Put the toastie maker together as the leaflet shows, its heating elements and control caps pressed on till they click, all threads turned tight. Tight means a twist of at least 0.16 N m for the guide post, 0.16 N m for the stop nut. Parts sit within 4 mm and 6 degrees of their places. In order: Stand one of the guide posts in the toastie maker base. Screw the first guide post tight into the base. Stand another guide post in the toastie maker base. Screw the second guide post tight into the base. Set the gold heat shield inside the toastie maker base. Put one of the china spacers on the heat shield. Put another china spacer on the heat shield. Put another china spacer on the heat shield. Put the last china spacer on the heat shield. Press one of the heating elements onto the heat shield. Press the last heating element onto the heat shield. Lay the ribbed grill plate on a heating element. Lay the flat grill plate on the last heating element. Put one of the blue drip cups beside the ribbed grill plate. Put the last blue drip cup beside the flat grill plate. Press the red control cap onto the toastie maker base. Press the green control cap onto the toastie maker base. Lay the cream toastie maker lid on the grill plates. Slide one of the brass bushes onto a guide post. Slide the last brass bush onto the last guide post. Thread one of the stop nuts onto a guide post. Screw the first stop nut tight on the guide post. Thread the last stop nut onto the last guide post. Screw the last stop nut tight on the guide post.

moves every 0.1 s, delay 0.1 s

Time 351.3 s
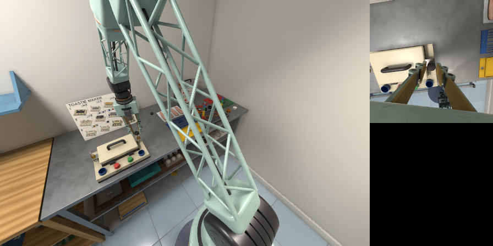C540 R414648403501600500592500539037e466476344

R500500500500461500500
R500500500500462500482
R500500500500473500500
R500500500500486500500
hold
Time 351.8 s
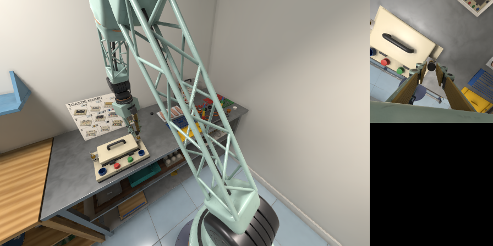C540 R414649403501600500548500588029e466476344

hold
hold
hold
hold
R500500500500517500500
R500500500500534500500
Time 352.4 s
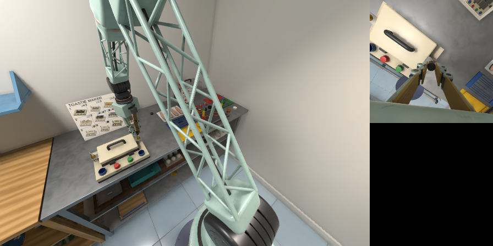C540 R414649403501600500545500589028e466476344

R499500500500541500500
R499500500500541500500
R500500500500541500500
R500500500500541500500
R500500500500541500500
